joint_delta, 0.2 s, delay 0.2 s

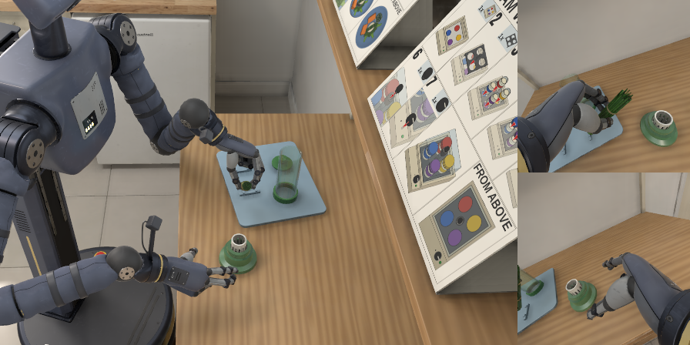R joints 0 57 -18 126 38 -35 85, 488 -186 104, 25 78 -58, 95 -30 0, 96, tips 15 -9 124, 23 101 126, 6 102 125, -10 40 66, -22 39 59. L joints 23 -1 -33 126 -15 -105 58, 499 44 145, 24 -30 -92, -90 -43 -10, 19, tips 15 -29 126, 24 -62 126, 6 -63 126, -10 -43 56, -22 -41 51. Torso joints 727. Base. Camera 730 -928 1175, -14 70 -70, 96 27 7

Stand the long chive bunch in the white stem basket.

R500501501501501499501501t500499499i500502499m500500500r500500500l500500500 L504528516506643611602485t502480494i498509497m500508496r500500500l501501501 T499 B500500500
